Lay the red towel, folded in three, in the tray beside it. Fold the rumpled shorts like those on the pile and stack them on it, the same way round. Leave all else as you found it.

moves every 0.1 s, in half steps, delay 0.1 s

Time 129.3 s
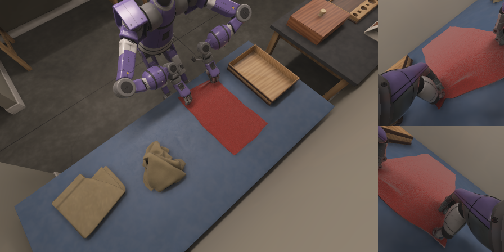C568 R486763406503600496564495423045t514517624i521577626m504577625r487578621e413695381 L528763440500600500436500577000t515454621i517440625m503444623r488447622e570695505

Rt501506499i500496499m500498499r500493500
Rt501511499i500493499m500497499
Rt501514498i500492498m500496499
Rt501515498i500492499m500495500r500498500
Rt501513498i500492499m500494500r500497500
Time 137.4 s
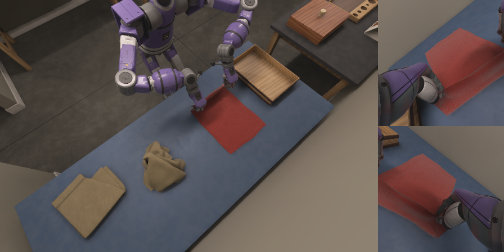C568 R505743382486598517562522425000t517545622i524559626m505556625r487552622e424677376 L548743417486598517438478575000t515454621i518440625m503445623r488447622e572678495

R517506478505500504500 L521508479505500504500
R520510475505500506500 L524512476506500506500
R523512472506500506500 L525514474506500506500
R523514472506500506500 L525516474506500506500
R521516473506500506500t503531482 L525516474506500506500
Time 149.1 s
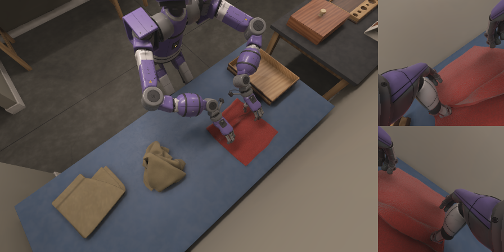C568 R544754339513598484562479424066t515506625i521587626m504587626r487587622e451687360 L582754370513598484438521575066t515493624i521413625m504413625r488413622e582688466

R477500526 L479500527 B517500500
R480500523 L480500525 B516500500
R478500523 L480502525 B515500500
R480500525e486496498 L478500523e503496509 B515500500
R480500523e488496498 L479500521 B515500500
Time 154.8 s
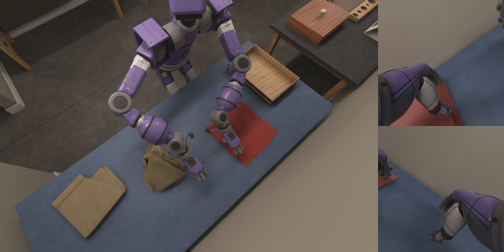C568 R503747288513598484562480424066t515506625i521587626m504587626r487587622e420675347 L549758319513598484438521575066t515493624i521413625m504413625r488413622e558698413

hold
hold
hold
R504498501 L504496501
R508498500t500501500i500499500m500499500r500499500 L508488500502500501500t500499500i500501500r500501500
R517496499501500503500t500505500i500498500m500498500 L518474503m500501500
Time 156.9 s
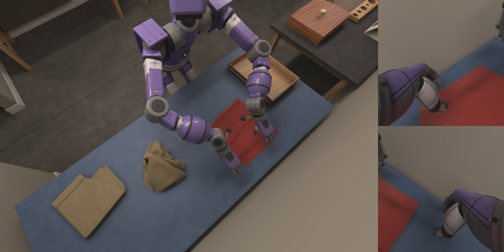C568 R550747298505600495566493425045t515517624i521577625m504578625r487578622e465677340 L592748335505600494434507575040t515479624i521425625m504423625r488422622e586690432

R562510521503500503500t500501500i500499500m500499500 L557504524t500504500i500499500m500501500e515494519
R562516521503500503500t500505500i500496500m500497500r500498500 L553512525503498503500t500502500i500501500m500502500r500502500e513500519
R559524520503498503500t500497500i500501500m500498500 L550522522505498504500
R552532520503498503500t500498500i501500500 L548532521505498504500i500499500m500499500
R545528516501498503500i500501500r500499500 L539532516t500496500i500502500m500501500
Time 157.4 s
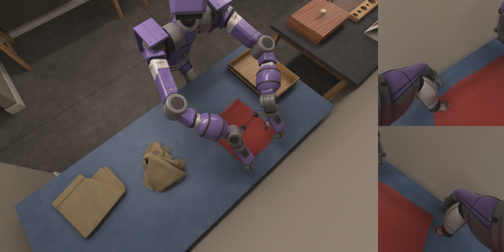C568 R567752304502600499567498426038t515521624i521574625m504575625r487576622e483681346 L607751342502600499433502574041t515481624i521425625m504425625r488424622e588691435

R536526513501498503500 L531528514501498503500t500501500i500499500m500500501
R524518510 L520518508t500496500i500503500m500502500
R515512507 L511512505t500501500i500500501m500501500
R506506502500500500500 Li500500501
Lt500502500i500499500
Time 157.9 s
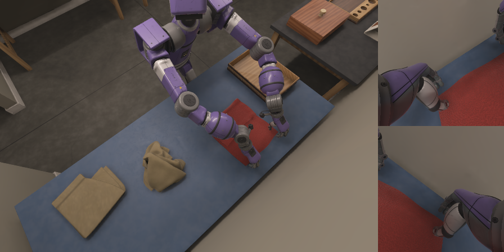C568 R574757307500600500568500426040t515519624i521575625m504575625r487575622e491685351 L614757344500600500432500573038t515479624i521426626m504426625r488424622e588693436

R500500500
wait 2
R500502500 L500502500
R501504498 L500506500
R500510500 L500510500
R499514502 L500514500
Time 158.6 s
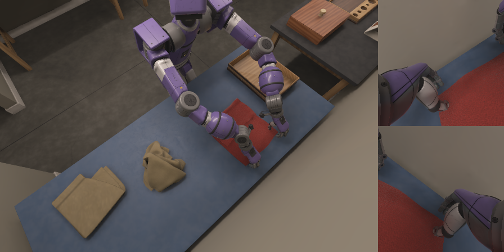C568 R574758306500600500568500426040t515519624i521575625m504575625r487575622e491686351 L614758344500600500432500573040t515481624i521426626m504426625r488424622e588693436

R499518502 L498518499
R498518499 L498520499
R498518499 L498518499
R498516499 L500516500
R500512500 L500512500
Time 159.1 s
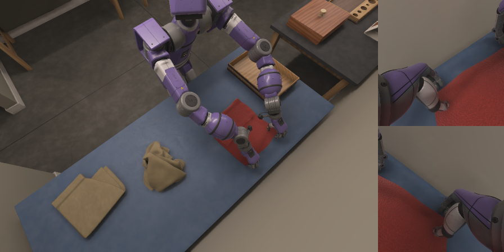C568 R574763307500600500568500426040t515519624i521575625m504575625r487575622e492689353 L613763344500600500432500573040t515481624i521425626m504426625r488424622e586695435

R500506500
R500506500 L500506500
Rt500502500i500498500m500498500r500498500 Lt500498501i500502500m500502500r500503500
R500508500t501508499i500495499r500494500 L500506500t500493499i500505499m500502499r500507500
Rt501518496i500490498m500495499 Lt501485497i500509498m500504499
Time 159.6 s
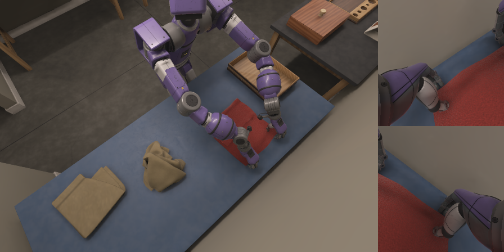C568 R573763307500600500568500426039t515520624i521574625m504574625r487574622e493689353 L613763344500600500432500574039t515480624i521427626m504427625r488426622e586696435

Rt502524494i500488497m500494498 Lt502482496i500510498m500505499r500505500
Rt502521495i500489498m500493499r500497500 Lt502485496i500508498m500505499r500503500
Rt501510498i500493499r500496500 Lt501491498i500506499m500505499r500504500
Rt500500501i500497500r500495500 Lt500500501i500502500m500503500r500504500
Rt499498501i500498500m500498500r500495500 Lt499505502i500499501r500504500
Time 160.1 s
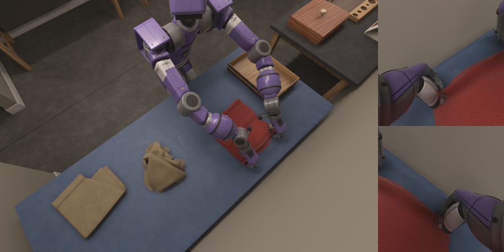C568 R574764307500600500568500426009t516540620i521563624m504566624r487567622e493690353 L613764344500600500432500574011t517462620i521438623m504433624r488433622e586696435

Rt499496502i500499501 Lt499505502m500500501
Rt499494502i500500501m500500501r500500499 Lt499507502i500498501m500499501r499500500
Rt499490503i500503501m500503501r500504500 Lt499509503i500496501m500498501r500496500
Rt499487503i500505500m500504501r500506500 L500504500502500501500t499511503i500494502m500497501r500494500
Rt499487503r500505500 Lt499510502i500495501
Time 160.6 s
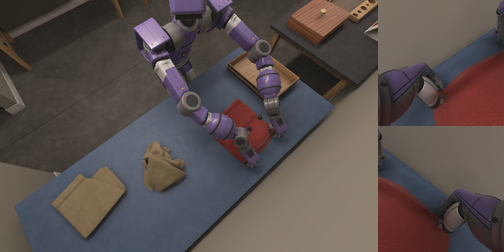C568 R574764306500600500568500426015t516536622i521565625m504567625r487565622e493689353 L613764344500600500432501574018t516467623i521435625m504433625r488434622e585696434

Rt499487502i500503500 Lt499510502i500498500m500499500
Rt499487502 Lt500510502
Rt499493501i500499500m500498500r500499500 Lt500507502i500502500m500502500r500501500
Rt500495502 L499506502t500499500i500502500r500506500
Lt501492498i500505499m500503499
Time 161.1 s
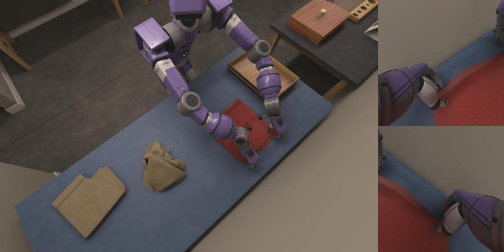C568 R574763306500600500568500426025t515528623i521568625m504568625r487569621e493689353 L613763344500600500432500574027t515474624i521432625m504432625r488432622e585696434

Rt500495502 Lt501487497i500507498m500504498r500505500
Lt501491498i500505499m500502499
Rt500498501i500499500m500498500r500498500 Lt501494499m500501500
Rt500502500m500499500r500494500 Lt501492498i499505499m500503500r500501500
Rt501509497i500496499m500497499 Lt501493498
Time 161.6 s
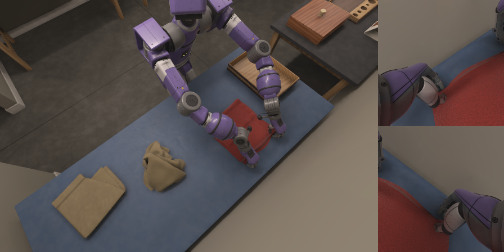C568 R574763306500600500568500426023t515528624i521567625m504566625r487568621e493689353 L613764344500600500432500574012t515464622i521438624m504435624r488438622e585696434

Rt500501500i500501500m499500500r500499500 Lt500497500i500503500r500502500
Rt500506499i500498500m500498500r500498500 Lt500499500r500502500
Rt500497502i500501501m500499501r500501500 Lr500503500
Rt500500501m500499500r500498500 Lt500501500i500501500
Rt501512496i500493498m500496498r500497500 Lt499502501i500499500m500501500
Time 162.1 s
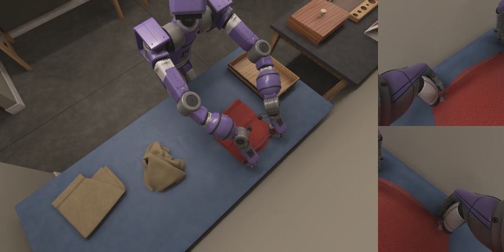C568 R574763307500600500568500426017t515533624i521566625m504564625r487563622e493689353 L613764344500600500432500574008t516461622i521440624m504438624r488441622e585696434

Rt500499501i500496500m500498500r500499500 Lt499501501i500501500
Rt500501500i500499500m500499500r500498500 Lt500496499i500503499m500502500
Rt501508498i500496499m500498500r500498500 Lt500492497i500505498m500504499
Rt502517494i499490497m500494498r500497500 Lt500493498i500505499r500501500
Rt502518493i499490497 Lt500492497i500505499
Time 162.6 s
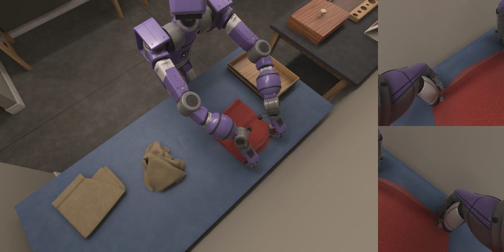C568 R574764307500600500568500426004t516540622i521560624m504560624r487559622e493689353 L613764344500600500432500574006t516461622i521441624m504439624r488442622e585696434

Rt502518492i499489496m500494498r500498500 Lt501484494i499510497m500505498
Rt502520491i500487496m501494498r500498500 Lt502478490i499513495m501508497r500501500
Rt503522490i500486495m501494498 Lt503473486i499517493m501509496
Rt504526487i499484494m501493497 Lt503473485m501509496r500502500
Rt504528485i499482493m500492497r500498500 Lt503472485i500518492m500509496
Rt504529484i499481492m500491496 Li500519492m500509497
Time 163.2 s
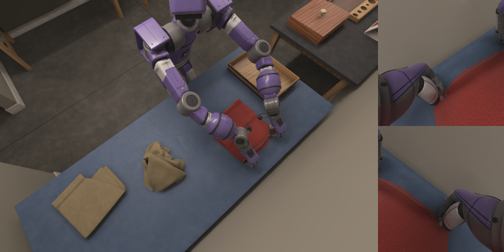C568 R574763307500600500568500426001t516542622i521559624m505557624r487556622e493689353 L613764344500600500432500574001t517458621i520442624m504441624r488444622e585696434

Rt504530483 Lt503472485m500510497r500501499
Ri498480491m500491496r500499500 Lt503471484i499520491m501510496r500502499
Rr500499500
Li500521492m501510496
Rt505530483 Li500521491
Lt502470483r500501500
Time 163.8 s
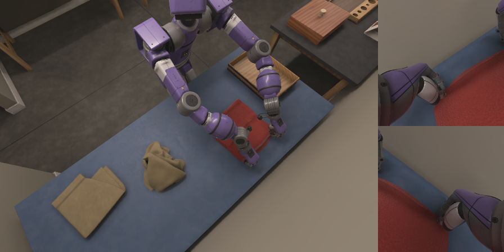C568 R574763307500600500568500426000t514543622i519559624m503555624r487554622e493689353 L613764344500600500432500574000t519457622i527443625m504443624r488446621e585696434

Li491517492m501510495r500502500
Li490516493
hold
Lt502471484i492519492
Li494520491
Lm501510496
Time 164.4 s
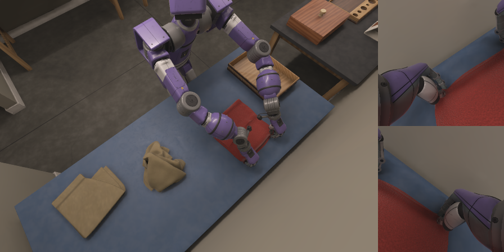C568 R574763307500600500568500426000t514543622i519559624m503555624r487554622e492689353 L613763344500600500432500574000t517455621i528444625m504444624r488448621e585696434

Lm500511495
R498504499 L503502503t504471483i493520490r500501500
R497498501 L503498505500500500500i494521490
R497490501498500499500e489482488 L500488506499500497500
R494480505 L496478507
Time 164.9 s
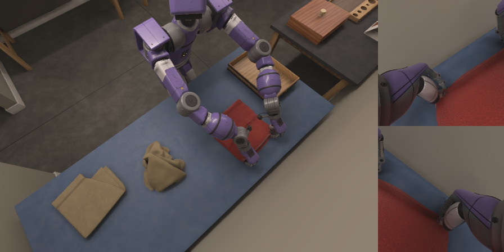C568 R574763307500600500568500427000t515543622i518558624m503555624r487554622e491688352 L613763344500600499432501574000t515454621i524443625m502444624r488449621e587695436

R491468508497500497500i501480492 L493468510497500497500t505472484i496522490e521482521
R488462511497502497500 L488464513497500497500
R485464514495502496500 L484464518497500497500
R483464516495500494500t506530483m502491496r500499500 L483464520495500494500t505471483m502512495
R480466517495500494500 L480464523494500494500i494522490
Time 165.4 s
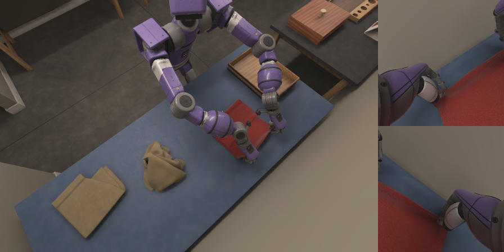C568 R572755310503600496567495426000t513543622i516558624m503555624r487554622e485682347 L610755347503600497433505574000t516454622i525443625m502444625r488449621e592692441

R479468521495500494500 L478466525493500496500r500501500
R476472522495500494500 L477470526495500496500
R475476521493500496500 L475474528495500494500i496523489
R474482523493500496500t506531483 L474478530495500494500e514492529
R474484523495500494500 L474482530495498494500e512492529
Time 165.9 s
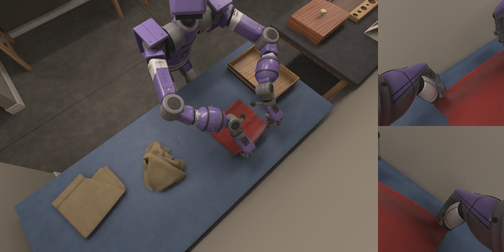C568 R566747315509599491567487427000t514543622i517558624m504555624r487553622e474677342 L604746354509599490433513573000t514454622i523443626m502444625r488450621e597690451

R471486525494498494500i503479492m501490496 L473484532495498494500
R470488528494498494500i502479491r500499500e465494491 L470488535494500494500
R470490530494500494500t506531482 L470490535494500494500
R470490530494500494500t504532482i499478490m501489495r500499500 L470492537495498494500
R470496530494498494500i491482492r500498500 L468494534495498494500
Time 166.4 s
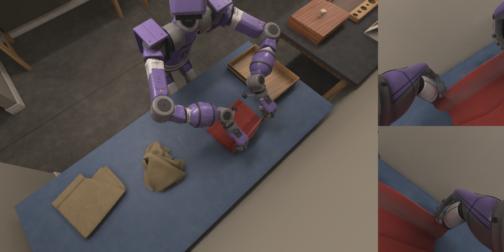C568 R559743323515598484567478429000t518546622i529556625m504553624r487552622e464676340 L597741363515598484433522571000t514454621i523443626m502444625r488450621e600690459

R468500530493498496500 L468500534494498494500e502506521
R468506528495498496500i493480491r500499500 L471506533494498494500e500506519
R472510531495498494500i490482492 L471510533495500494500
R470514528494500494500t503529483i493480491 L470516535495500494500
R469518526493500496500i497478490 L473518533495498494500
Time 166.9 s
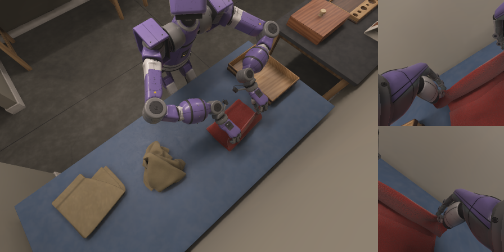C568 R551743333521595479566470431000t517548621i525557625m503553624r487550622e454680340 L588741372521595478434530569000t514454621i523443626m502444625r488450621e600694466

R470520528495500496500e480516502 L471522533495498494500
R469522526495500494500e480516502 L473524533496498492500
R469524526494500494500 L475524532494498492500
R471526525491498495500 L475526532494498492500
R474526523492498493500 L476528530494498492500e491522510
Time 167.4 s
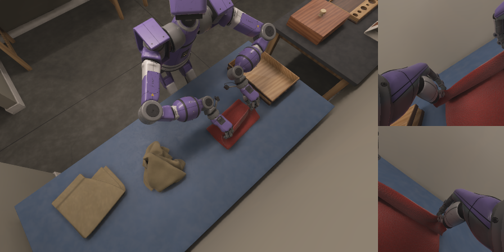C568 R543748341527593473565462434000t515548621i520558626m503553624r487550622e449686341 L580747381526592473435538566000t514454621i523443626m502444625r488450621e598701470

R475528521492500493500 L477530528494498492500e489522507
R475530521492500493500 L477532526492498491500e487526509
R475530520492500493500 L479532527494498492500e487528509
R480528517494500494500 L485530522496498492500e489524507
R484524512495500496500 L488526517495500494500m503512494e490518505
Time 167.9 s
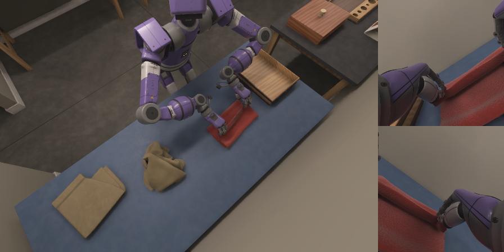C568 R538754347533589468563454437000t515548622i520558626m503553624r487550622e446692343 L574754387533589467437546562000t514454621i523443626m502444625r488450621e595706471

R488518505496500499500 L492518512497500495500
R493512502496500499500 L496512507
R496508501 L501506504t505471483
hold
hold
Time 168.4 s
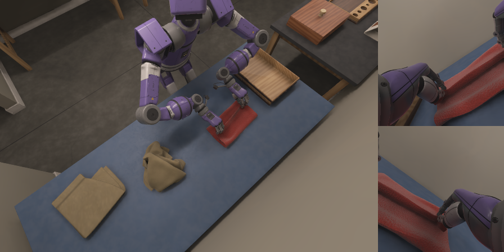C568 R536757349536587465561450439000t515548622i520558626m503553624r487550622e445696344 L572757390535587465438550561000t515453621i523443626m504444625r488450621e594709472

hold
R501504496 L502504501
R504506495 L501506498
R504508495 L501508498
R504508495 L501506498
R503506497501500503500t504520489i500481492m502494497r500502500 L500504500502500501500t503480489i497518492m500509495r500498501
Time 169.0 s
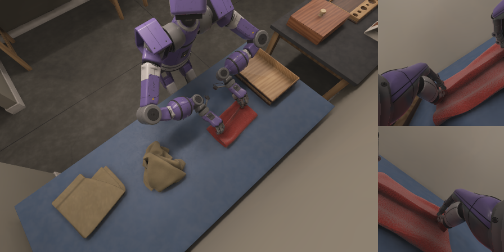C568 R537758349536586465561450439000t515548622i520558626m503553624r487550622e446696345 L572758390535587465438550561000t515453622i523443626m504444625r488450621e593710472

R501504498503500505500t501502498i501491497m502500499r500505500 L500502500503500503500t501497498i497508497m500503498r500494501
R498500499t500488503i500500499m501506501r500509500 L499502502503500503500t500511503i498499500m500498500r500491500
R497500501503500503500t499488503i499499500m501505501r500506500 L499500502503500503500t500511503i497500500r500494500
R497500501503500503500t498482503i498501499m501510501r500507500 L497498501503500503500t501515503i498496500m501495500r500493500
R499498502503500503500t499490501i499501500m500504500r500503500 L497496501503500503500t500507501i499498499m501498500r500498500
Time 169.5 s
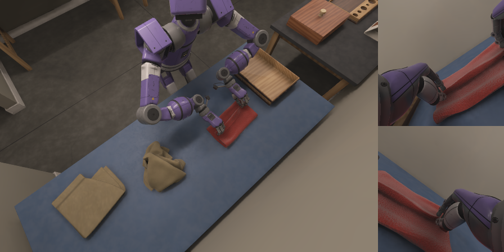C568 R536759349534588467563453438006t516537624i521559626m504558625r487559622e446696344 L571759390533588467437547562007t515463624i521442626m504442625r488442622e593709472

R499496504503500505500t500493500i500505500m500505500r500506500 L497498503503500503500t500506500i500495500m500495500r500495500
R497496503503500505500t500499500i500503500m500501500r500502500 L497498503503500503500t500500499i500499500m500499500r500498500
R496496505503500503500t500497500i500506500m500505500r500505500 L497496503503500503500t500504500i500494500m500495500r500494500
R496496505503498503500t500499500i500503500m500502500r500502500 L497496503503500503500t500501500i500498500m500498500r500498500
R497496503503500503500t500495500i500505500m500505500r500506500 L496496505503500503500t500506500i500494500m500494500r500494500
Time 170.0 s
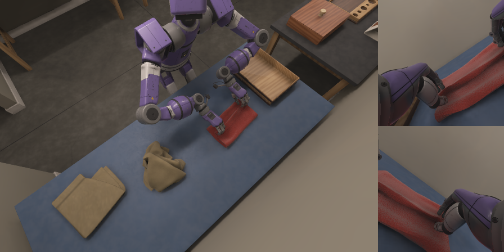C568 R535758350530590470565457437022t515528625i521566625m504566625r487566622e446694344 L570758391531590470436543563022t515471625i521435625m504435625r488434622e594709472

R497496503505500504500t500498500i500502500m500502500r500502500 L497496503505500504500t500502500i500498500m500498500r500498500
R497494503506502506500t500495500i500505500m500505500r500505500e506486495 L499492504506502506500t500506500i500494500m500494500r500494500
R495490503508504509500t500498500i500502500m500502500r500502500 L499488504508504509500t500502500i500498500m500498500r500499500
R495484503508504509500t500495500i500505500m500505500r500505500 L500484506508504509500t500505500i500495500m500495500r500495500
R494480500508504507500t500498500i500502500m500502500r500502500 L500482508508504509500t500502500i500499500m500499500r500499500
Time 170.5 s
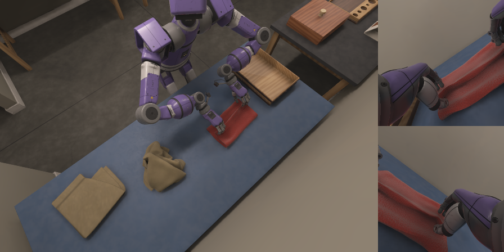C568 R534756351525593475565464433031t515524624i521570625m504570625r487571622e446692343 L570756393525593475435536567032t515476624i521430626m504430625r488430622e595707473

R489478501510504507500t500495500i500505500m500505500r500505500 L502478507510504507500t500505500i500495500m500495500r500495500
R489474501510506509500t500498500i500502500m500502500r500502500 L500476508510504507500t500502500i500498500m500498500r500498500
R491474501508506509500t500494500i500505500m500505500r500505500 L501474509508504509500t500505500i500495500m500494500r500494500e515472507
R492476500508504509500t500498500i500501500m500502500r500501500 L502474507508504509500t500502500i500499500m500499500r500498500e515470507
R492478500510504509500t500495500i500505500m500505500r500505500 L502476507510506509500t500506500i500495500m500495500r500495500
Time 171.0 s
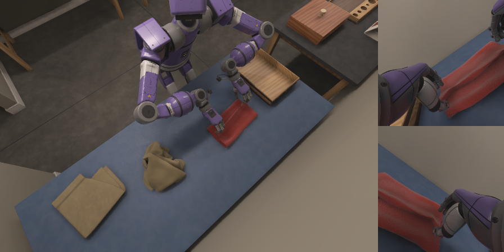C568 R531749352516597482564476427044t515517625i521576625m504577625r487577622e445685341 L570749395516597482435524572044t515482624i521424626m504423626r488423622e599699475

R492480498510504509500t500498500i500502500m500502500r500502500 L503480505510506509500t500502500i500498500m500499500r500499500
R494486500508504509500t500495500i500505500m500505500r500505500 L501486503510504509500t500506500i500494500m500495500r500495500
R498490499508504509500 L502490501508504507500m500496500
R500496500 L501496503505502504500
hold
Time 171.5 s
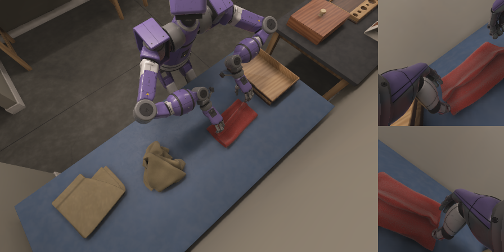C568 R530746352509599489563486424054t514513625i521581625m504582625r487582622e445682341 L570746396510599489437514576055t515488625i521418626m504418626r488418622e601695477

hold
hold
R503500497506500506500t501498500i500502500m500501500r500502500e508486496
R506502494513500512500m500502500
R509504492517500514500t500497500i500502500m500502500r500502500
R511504493517500514500i500502500m500502500r500502500
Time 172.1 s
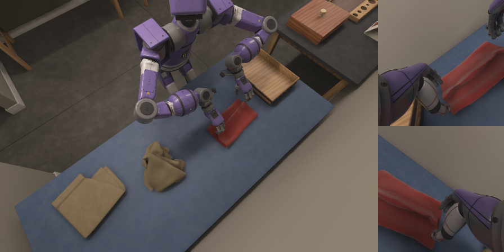C568 R530746351502600497564497423058t515510625i521584625m504584625r487584622e447679340 L570745397509599489437514576056t515489624i521418626m504418626r488418622e601695477

R514506490517500514500t500498500i500502500m500502500r500502500
R514508488517500514500t500498500i500503500m500502500r500503500
R514510488517500514500t500498500m500502500
R514510488516500515500t500497500i500502500m500503500r500502500
R514510490515500513500m500502500
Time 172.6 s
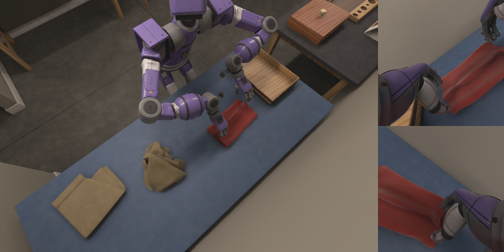C568 R534748349489598514563518424065t515507625i521587625m504587625r487588622e453677340 L570745396509599489437514576056t515489624i521418626m504418626r488418622e601695477

R513510491515500513500t500497500i500502500m500502500r500502500
R509510492517500514500e527494502
R506510494515500513500m500501500e525494501
R503514497508500507500
R500516500
